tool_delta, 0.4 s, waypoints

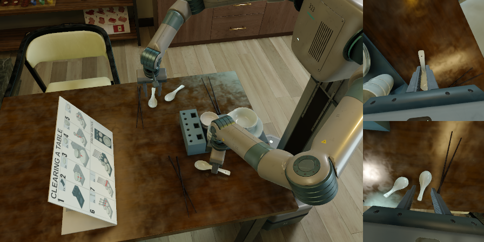R -123 986 984, -5 98 21, -99 -2 -12, 51. L 152 1002 584, 0 100 0, -26 0 -97, 16. Base. Camera 1039, 1 77 64, 100 -2 0

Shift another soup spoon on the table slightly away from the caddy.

R520502491500461495508 L500500500500500500484 B500500500
